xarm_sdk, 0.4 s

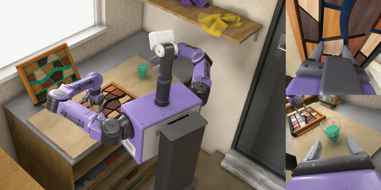R 623 -383 98, 26 87 -42, 96 -29 0, 80. L 500 101 45, 0 0 -100, -97 -25 0, 63. Base. Camera -855 772 1457, 61 -45 -65, -56 -83 5
right.set_servo_cartesian([622.8, -383.0, 97.9, -179.5, -65.0, 72.6])
right.set_gripper_position(721)
left.set_servo_cartesian([499.6, 101.1, 44.6, -180.0, 0.0, -75.3])
left.set_gripper_position(566)
base.move(0.0, 0.0, 0.0)

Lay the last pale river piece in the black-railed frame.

right.set_servo_cartesian([622.8, -382.8, 97.9, -179.4, -64.9, 72.5])
left.set_servo_cartesian([497.8, 100.8, 53.2, -173.6, 0.3, -75.2])
